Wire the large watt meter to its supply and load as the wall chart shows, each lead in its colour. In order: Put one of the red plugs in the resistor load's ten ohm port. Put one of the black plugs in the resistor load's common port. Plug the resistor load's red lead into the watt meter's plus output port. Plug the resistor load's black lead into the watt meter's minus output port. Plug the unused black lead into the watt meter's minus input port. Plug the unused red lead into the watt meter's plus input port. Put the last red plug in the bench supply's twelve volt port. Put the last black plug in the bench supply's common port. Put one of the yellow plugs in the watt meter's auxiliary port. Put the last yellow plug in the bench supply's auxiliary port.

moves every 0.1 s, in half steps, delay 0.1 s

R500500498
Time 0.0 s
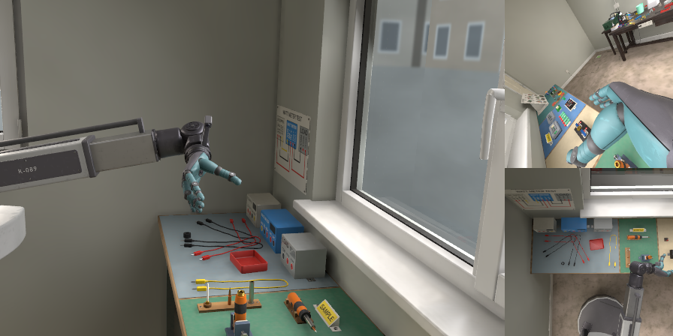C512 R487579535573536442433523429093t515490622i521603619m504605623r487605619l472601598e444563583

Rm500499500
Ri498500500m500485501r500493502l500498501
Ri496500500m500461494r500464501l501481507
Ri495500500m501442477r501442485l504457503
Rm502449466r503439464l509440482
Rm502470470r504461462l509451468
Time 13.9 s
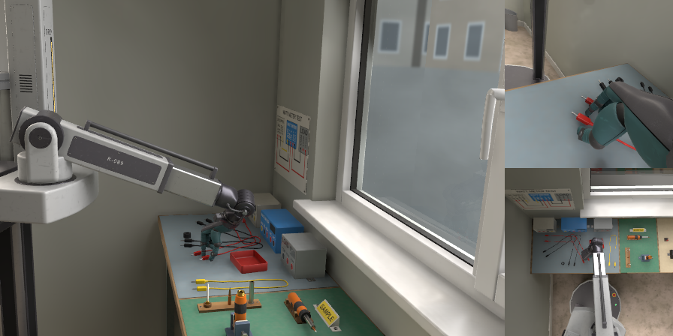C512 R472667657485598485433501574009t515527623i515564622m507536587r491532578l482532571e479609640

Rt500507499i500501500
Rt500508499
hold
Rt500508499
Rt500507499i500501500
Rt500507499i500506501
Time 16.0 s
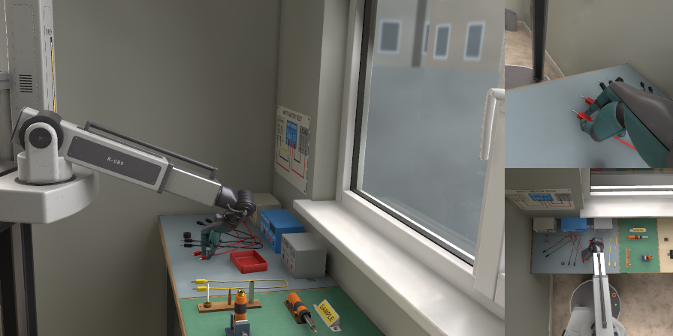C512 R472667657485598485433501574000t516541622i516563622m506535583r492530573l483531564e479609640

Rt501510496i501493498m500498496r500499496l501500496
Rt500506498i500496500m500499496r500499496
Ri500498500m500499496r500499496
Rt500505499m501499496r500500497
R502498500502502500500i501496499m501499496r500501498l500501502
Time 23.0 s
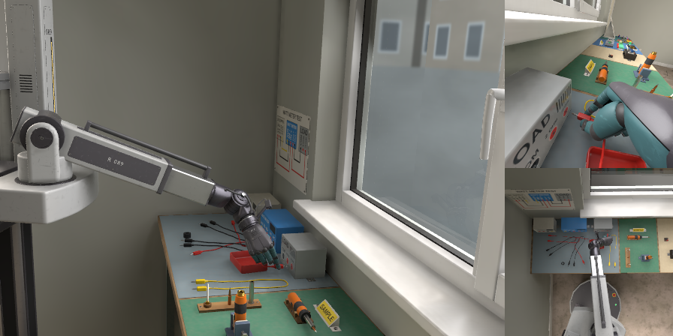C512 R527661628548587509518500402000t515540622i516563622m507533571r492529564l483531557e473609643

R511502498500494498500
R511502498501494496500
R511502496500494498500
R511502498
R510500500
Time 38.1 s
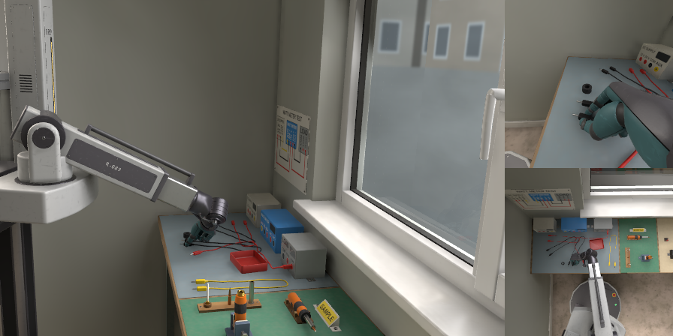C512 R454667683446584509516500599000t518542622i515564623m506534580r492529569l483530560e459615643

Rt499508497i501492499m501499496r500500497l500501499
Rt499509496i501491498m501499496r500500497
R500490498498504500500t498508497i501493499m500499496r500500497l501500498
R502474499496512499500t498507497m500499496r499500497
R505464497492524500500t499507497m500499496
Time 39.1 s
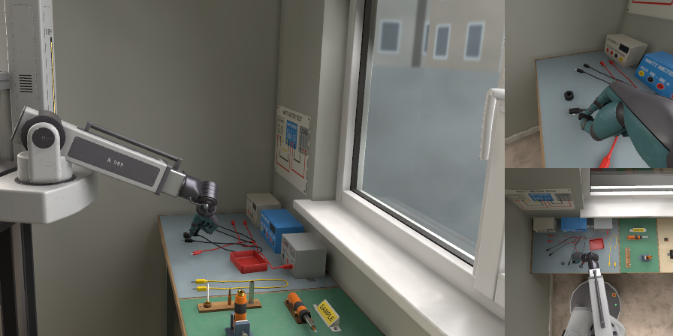C512 R461655682451585521560516578000t516542622i515564623m507533571r492529565l483530557e450601639

R573478478489562504500t502515493i502484496
R580482476491562502500t502517492i502482495
R580486474491560502500l500501500
R577486471492560500500m500500499
R571490470494562499500
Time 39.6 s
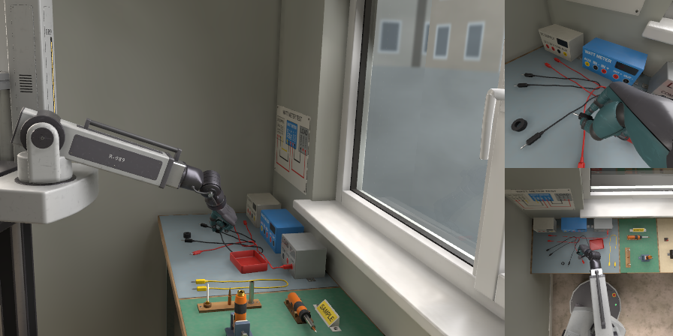C512 R480651677463585536590524536000t517542621i515564622m507533571r492529564l483531557e452595638

R563492468497562497500
R557494468497562495500
R551496467497562495500
R543500467497560493500
R536502468498556491500
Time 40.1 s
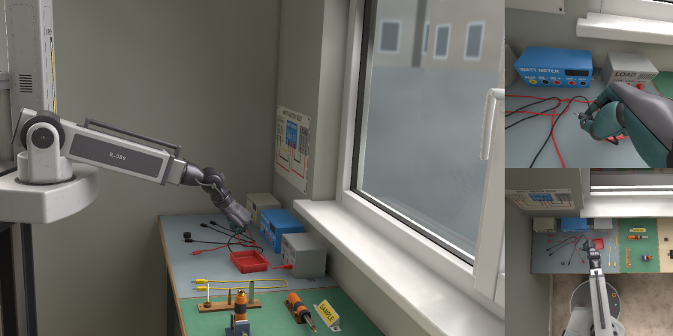C512 R498649668494587549594521474000t517542622i515564622m507533571r492529564l482531557e452593639

R530506470497552493500
R528508470497552493500
R526506469496554491500
R522508468496554489500
R522510466495556488500
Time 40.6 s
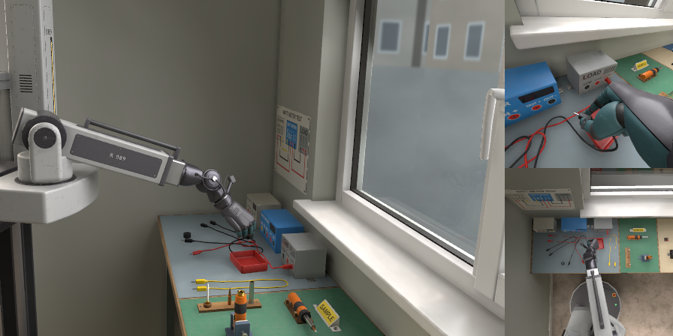C512 R505650661521587544575515435000t517542622i515564622m507533571r492529564l482531557e450595644

R523514464493560488500
R522516466493558488500
R523518471493554488500
R528524476490548491500
R533530481491540494500
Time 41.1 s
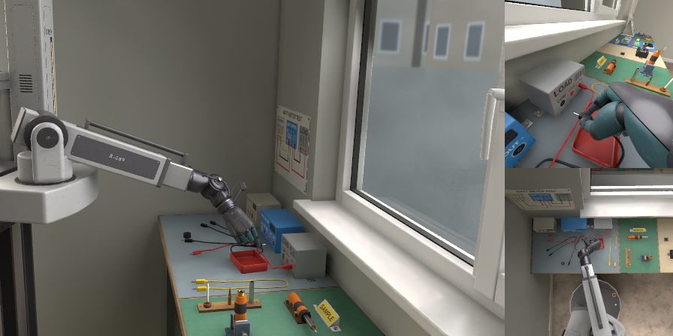C512 R512654651548585521533505406000t517542621i515564622m507533571r492529564l482531557e454602654

R536532488495528497500
R536530496496516499500t501511495i501489497m500500499l501500500
R533522502t501507497i501494499
R524512502498502500500l501500501
R514506501m500499500
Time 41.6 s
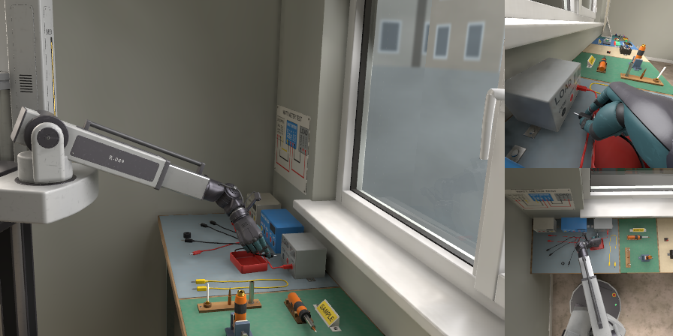C512 R521661649553585508515500401000t518543621i515565623m507533570r492529564l483531556e467611662

Rt500506498i501492499m500500501
hold
hold
hold
R508500500500494502500
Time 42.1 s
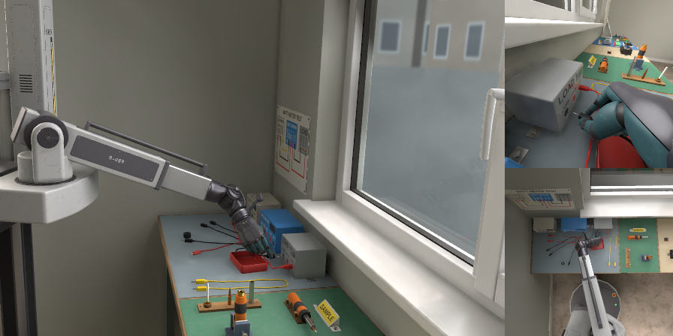C512 R522662650553584508515500401000t518542622i515564622m507533571r492529564l483531557e468611662

R513498499499490506500
R513498497498488508500
R513500497500488508500
R513500499
R510500500500498502500t499508497l501500502
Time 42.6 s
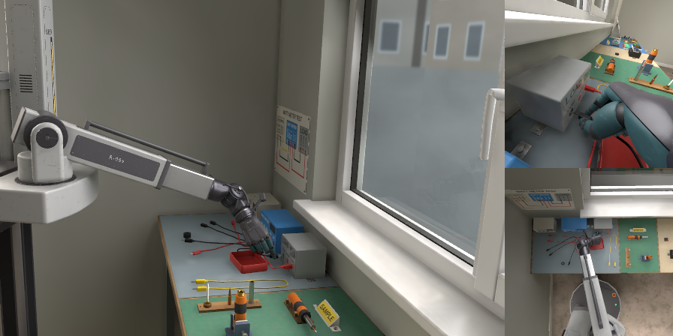C512 R525661650547587512524500403000t518541622i515564622m507533571r492529564l483531557e471610660

R508500500
R506500499
R506500499t501510496i501492498l501500501
Rt501511495i501490498m500500499
Rt502513494i502487497l501500500
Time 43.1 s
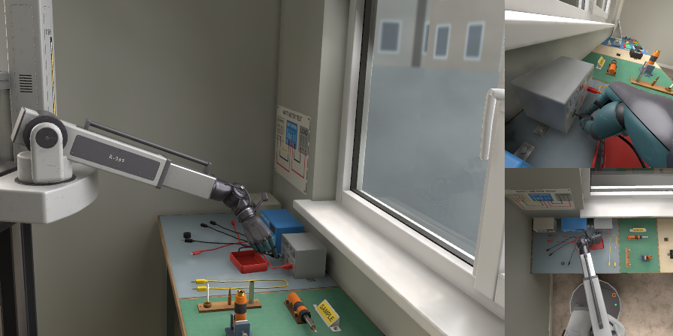C512 R527661650547588512524500403000t517542622i515565623m507533571r492529564l483531557e472610661

Rt502514494i502485497
Rt502515494i503482496
R502502499t502515493i503482495
Rt502517492
hold
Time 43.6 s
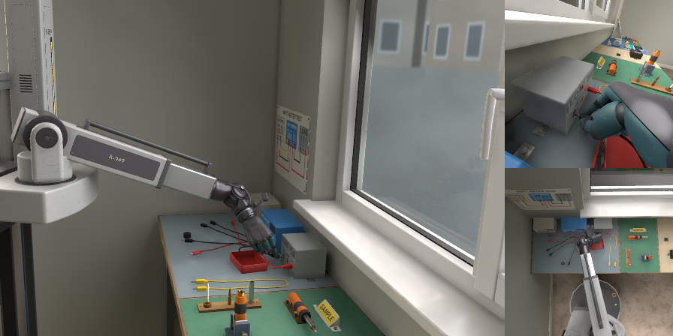C512 R527661650547588511524500403000t517542622i516563622m507533571r492529564l483531557e472610661

hold
hold
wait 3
R499502498
R493502496
R493500496t502514494i502486497
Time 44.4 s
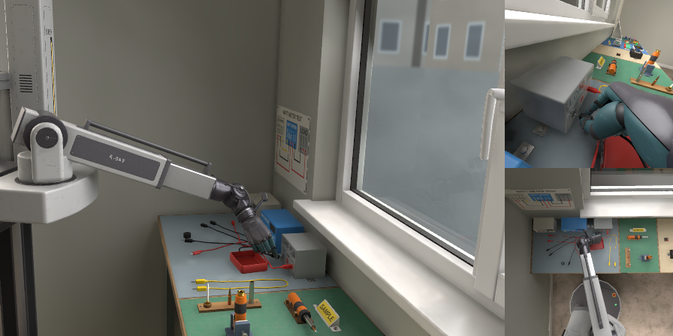C512 R526661650547588512524500403000t518542622i516564622m507533571r492529564l483531557e472610661

R493500496500500498500t501509497i501492499m500499499r500500498
R497500497502496492500t500506498i500493499
R499500496503494486500m500499500r500501499
R499500496504494484500t500508497m500500501l500500501
R499502498504494484500i501494499
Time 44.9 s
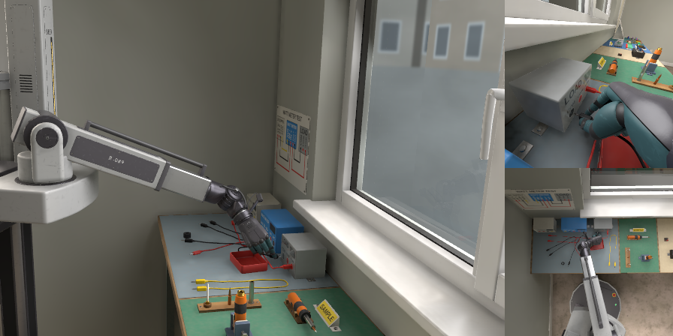C512 R525661650553584514527499404000t518541622i515564622m507532570r492529564l483531557e468611659

R500502498504494482500
R500500498504494484500
R499500498502496490500
R500502498
hold
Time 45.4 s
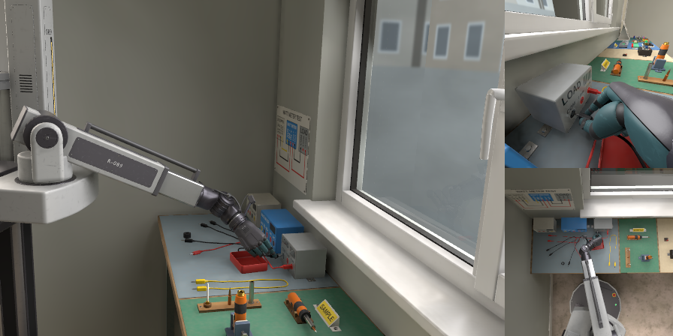C512 R525661650562576519531498405000t518542622i516564622m507533571r492529564l483531557e462615656

hold
hold
R501500496502496500500
R501500496502494500500
R501500496500492500500
R501500496500492500500
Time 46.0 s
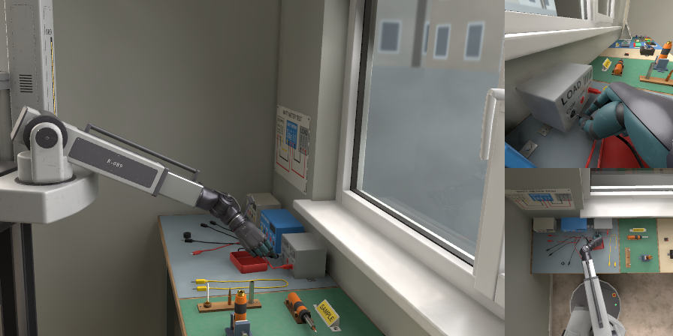C512 R525662649561576521534499406000t518542622i516564622m507533571r492529564l483531557e462615655

R504500499
R508500500
R508500500
R509500498
hold
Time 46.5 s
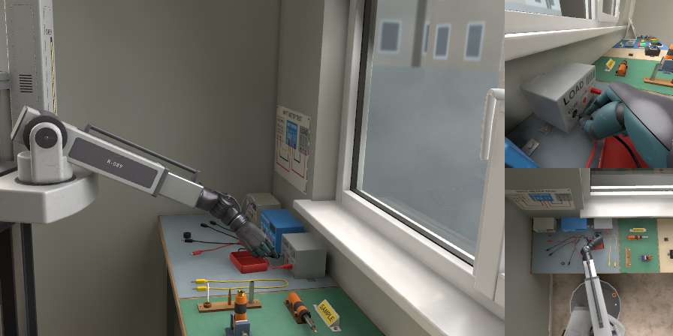C512 R526662650561576523537499407000t518542622i516564622m507533571r492529564l483531557e463615653

R502500499
Rt500510496i501492499l501500501
Rt500508497i501494499
Rr499500499
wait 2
R504502501500506500500
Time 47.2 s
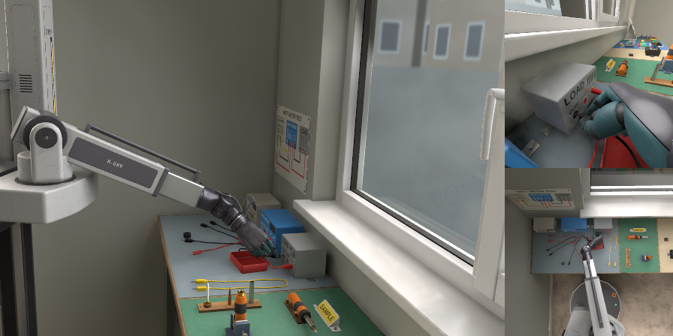C512 R527661650561576523537499407000t518542622i516564622m507533571r492529564l483531557e463615654

R506502501500512500500
R507502504500516500500t500509496i501493498
R507502504500518500500t501511495i501491498
R508502502500516500500t502512495i502488498m500500499l501500500
R506502501500514500500t502512495i502485497
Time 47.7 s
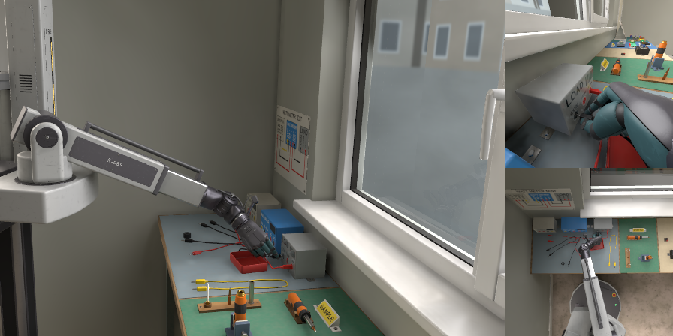C512 R527662650563576516526499403000t516543621i515565622m507533571r492529564l483531557e466616658

R506502501500510500500t503514494i502483496
Rt504516492i503482495
R506502499
R506502499500498500500
Rt502516493
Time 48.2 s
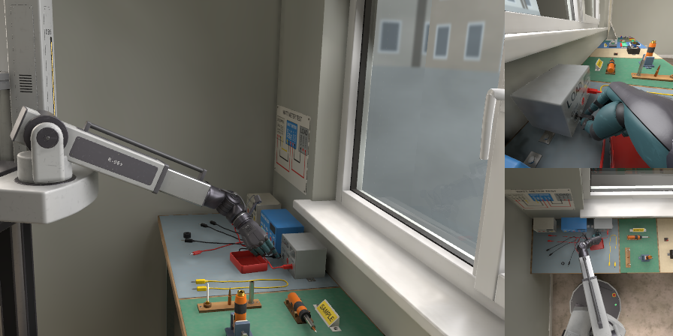C512 R528662650564576511519498402000t516543621i516564622m507533571r492529564l483531557e468616661

R504502499
hold
hold
Rt504528484i505469488m500500501l501500502
R505502503500502500500t508541470i510454475
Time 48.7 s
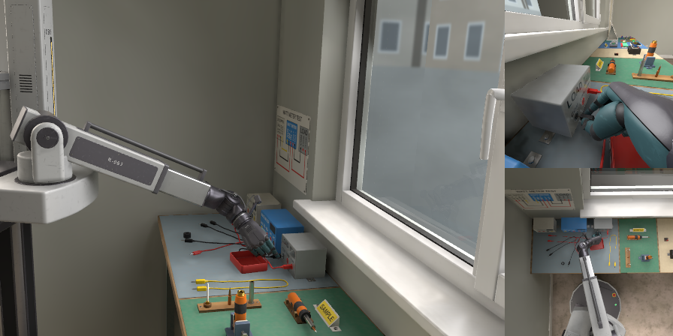C512 R528662650564576511520498402000t515543621i516564622m507533571r492529564l483531557e467616661

R505502503500504500500t509544464i511450469l501500501
R507502506502506500500m500500499
R509502506502516500500l501500500
R511502507500524500500t510541466i512448469m500499499
R513502507500530500500
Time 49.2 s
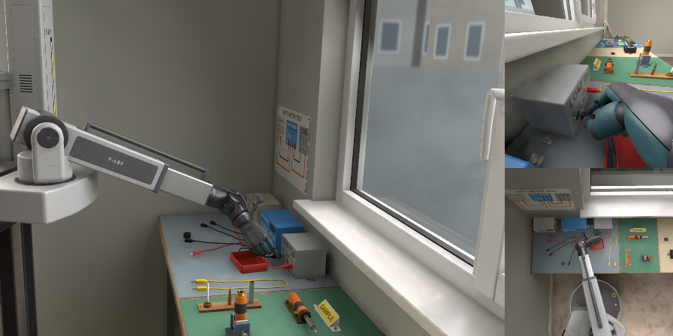C512 R529662652565576506510499401000t514547619i515567623m507533571r492529564l483531557e471616666

R515502508500532500500
R515504506500526500500
R515504506500516500500t512538468
R517504506500508500500
R519504505
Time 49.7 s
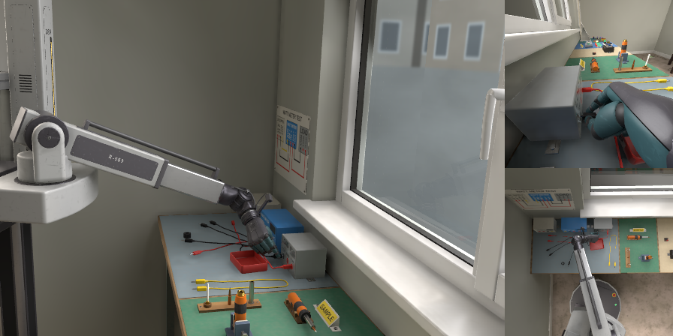C512 R530662653564576491489498401000t511550618i515569623m506533571r492529564l483530557e478617674

R517504506t513535470
R515504506
R517504506
Rt513533473
hold
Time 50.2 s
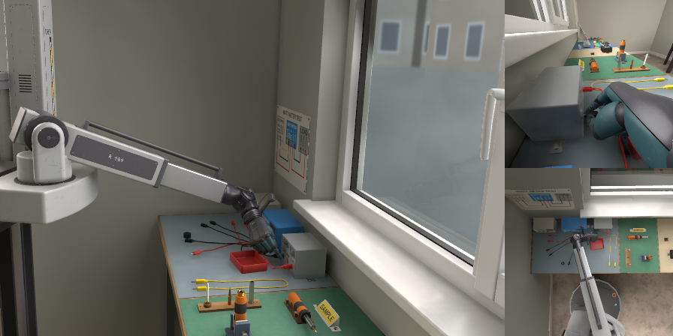C512 R531662654564576490487498401000t510553615i515571623m506533570r492529564l483530557e481617675

R515502499
hold
R512504501
R508504500502496499500
R505504497502494499500
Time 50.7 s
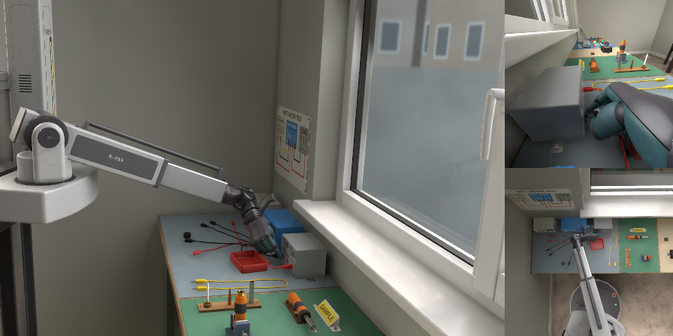C512 R531662653564576490487498401000t509553615i515571623m506533570r492529564l483530557e480617675

hold
hold
Rt513532474i511445471l500501500
Rt510522485i508453480m501500503r500500502l500500502
Rt506497500i503476495m501501510r500500503l500500505
Rt504478506i500495500m500502514r499502508l500501511
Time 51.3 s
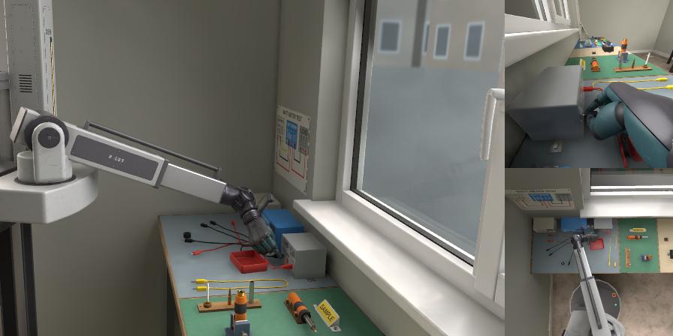C512 R531662653565576492489499401000t510552616i516571623m506533570r492529565l482531557e479617674

R508502502500498500500t504475506i499499500m500501510r499501507l500501508
Rt503476504r500501504l500501506
Rt505476505m500501503r500501503l501502505
Rt507477505i500497500m500501503r500501503l501501503
Rt509477505m500501503l500501503
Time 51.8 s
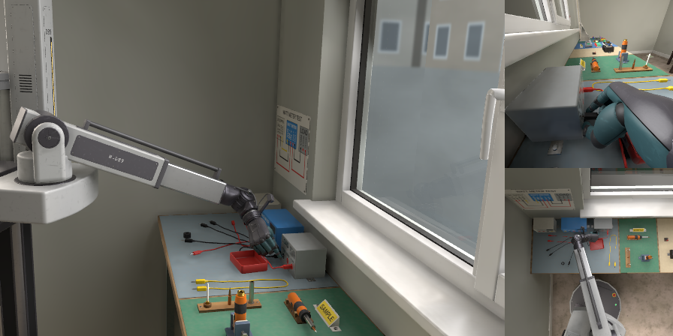C512 R531662653564576492489498401001t511536618i515570623m506534581r492531574l482531567e479617674

Rt510476505m500501503r500500502
Rt511475504i499497499m500501503
R509502504t513475504i500496499m500501503l501500501
Rt514474504l501500501
R509502504500498498500t515474505
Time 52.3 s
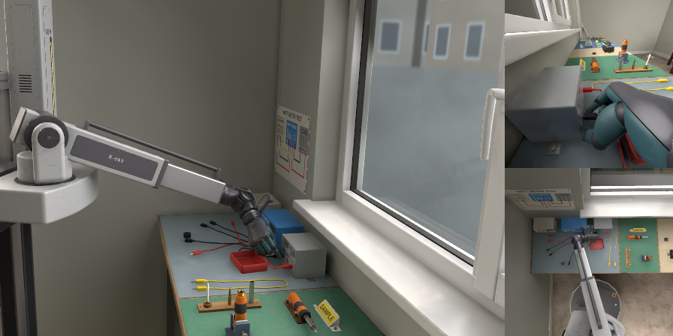C512 R531662652564576492489498401006t511532619i515569623m506536586r492532578l482532570e479617673

R506500501500486498500t516474504i500497500
R501500494502470500500t517473504
R495500488502462500500t518475503
R487500485500460500500
R479500483500470500500t495510500
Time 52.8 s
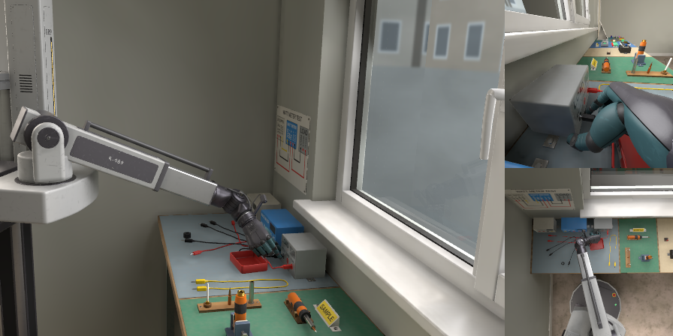C512 R529662651564577509516498401031t528505624i515566623m506536587r492532578l482532570e470616663

R479496485500482498500t489519499i500501500
R488498491t489520498i500502500
Rt494512498
hold
hold
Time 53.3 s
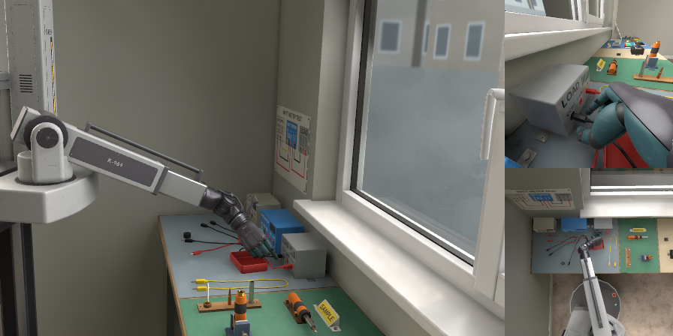C512 R526662649563576514524498403011t516526622i515567623m506536587r492532578l482532570e465616658

R500500498
hold
R500500498500500502500
R499500498500500510500
R499500498498502518500t500501500i500502500
R497500497496502524500t500505500i500499500
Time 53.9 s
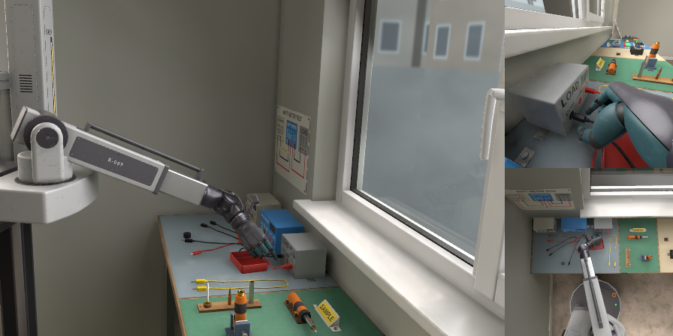C512 R525662649558580513523499403010t515527622i515568623m506536587r492532578l482532570e466614659

R497500497498502524500
R499502498499500514500
R500500498499500506500i500498500
hold
Rt499501500i500498500
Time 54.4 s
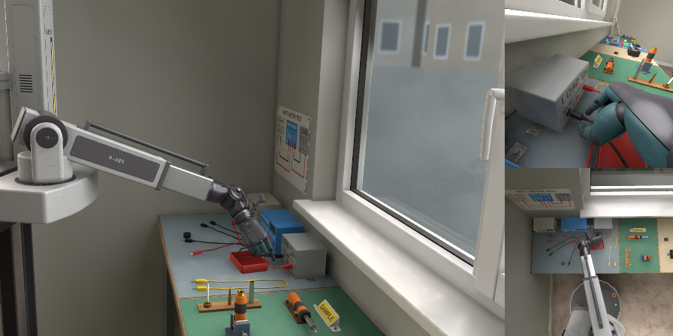C512 R524662649548587511523500403005t516532622i515566623m506536587r492532578l482532570e470611659

Rt499505500i500497500
Ri501496500
Rt500505500i501495499
Rt500504500i500495499
Ri500496499
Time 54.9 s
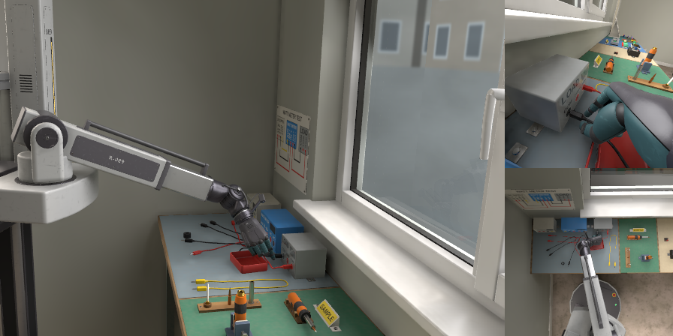C512 R524662649548587511523500403000t515537622i516560622m506536587r492532578l482532570e470611659

Ri499503501
Ri500501500
Rt501507497i501496499m500500499l501500500
Rt502518492i503483495m500498496r500499496l501500497
Rt500499500i499508501m500499500r499500500l500500501
Rt501509497i500499500m500499499r500499499l501500500
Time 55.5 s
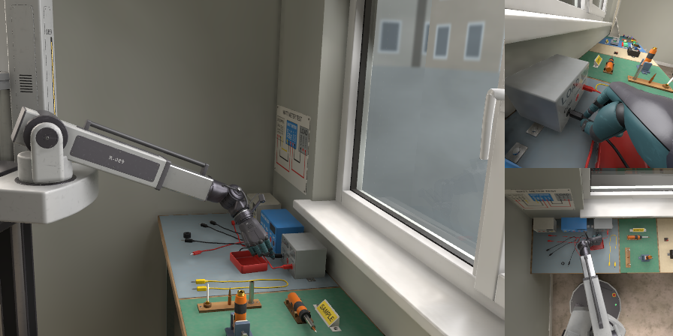C512 R524662649548587511522500403000t515540621i517558621m506536586r491531576l482532569e470611659

Rt503524489i503483494m500498496r500499497l501500498
Rt504533482i505470488l502499496
R502500499t504531483r500499496
R506500499t503529485i503474489m501498496r500499496l502500496
R510500500t503526487i503477491m501498496r500499496l502500496
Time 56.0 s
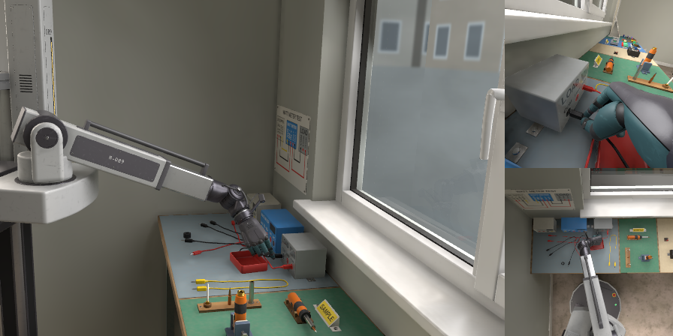C512 R524662649548587511522500403000t516544621i517559622m506536584r492530574l483531566e470611659

R510502502500504500500t503522489i503481493m501498496r500499496l501500496
R512502503500510498500t503519492i502485495m500498496r500499496l501499496
R512502503t502516493i500488496r500499496l500500496
R510502502502502500500t502518493i500486496m500499496r500499496
R508502502502506500500t505526487i504476491r500500496
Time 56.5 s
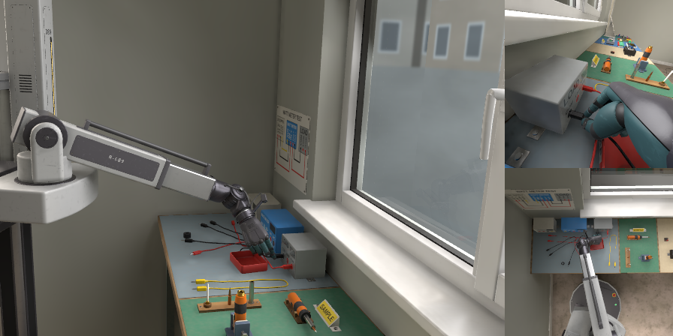C512 R525662649549587509517500402000t514544621i516560622m506537582r492528568l483531559e472611661

R508502502500512500500t506531482i506470487
R514502503500516500500t506532481i506470486m501499496r500500497
R518504504500520500500r500500497l501500500
R518504504500518500500
R519504505500514500500m500499496l501500500
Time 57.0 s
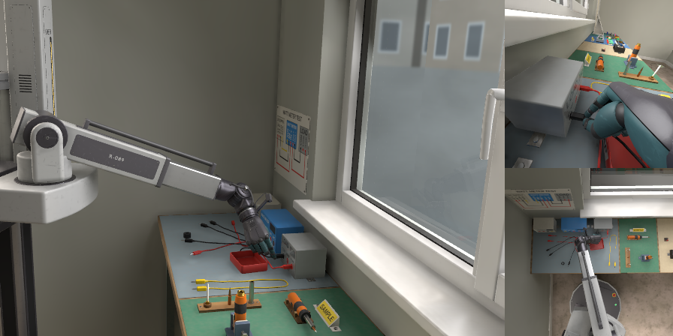C512 R526662650549587501502500400000t511545621i516559622m506538581r492528565l483531557e477611666

R519504507500508498500
R517506506
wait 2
R516506500
R517506498
R517504498
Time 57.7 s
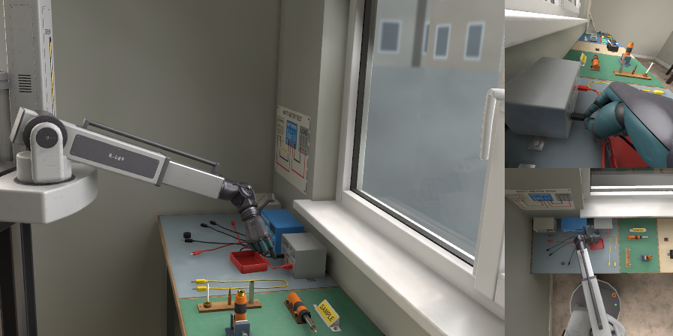C512 R526662650550587499497500400000t510546620i516560622m506539580r492528565l483531557e479612668

R517504498
R516504500
R516504502
R512504501502488500500
R509504498502480500500
